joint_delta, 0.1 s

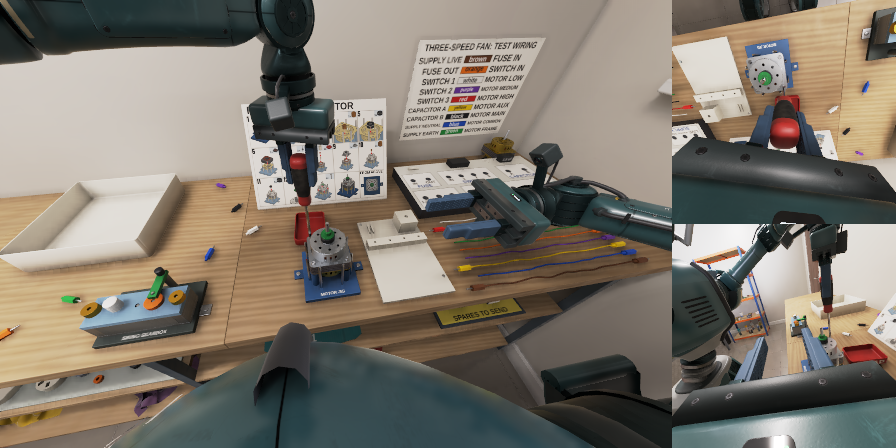R joints 90 92 -106 119 -1 63 -105, 326 -215 240, 0 100 0, 100 0 0, 48. L joints 120 10 -104 82 121 -86 46, 449 -10 254, 0 -1 -100, 37 93 -1, 29. Torso joints 382. Base. Head -10 45. Camera 109 -13 472, 70 -12 -71, -17 -99 0

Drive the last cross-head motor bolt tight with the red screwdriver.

R501500501500500500502500 L471508534499468476220471 B500500500 E500500
